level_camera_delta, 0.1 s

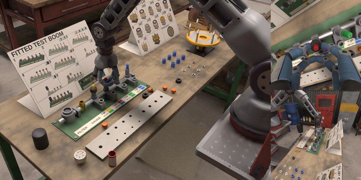R -102 678 939, 0 100 0, 88 0 47, 22, tips 19 -18 146, 18 19 146, -18 5 141, -18 -5 141. Base. Camera 1576, 2 61 79, 100 -3 0

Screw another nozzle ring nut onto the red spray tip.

R491501499500557500485t500532482i500454471m500471480r500529480 B500500500
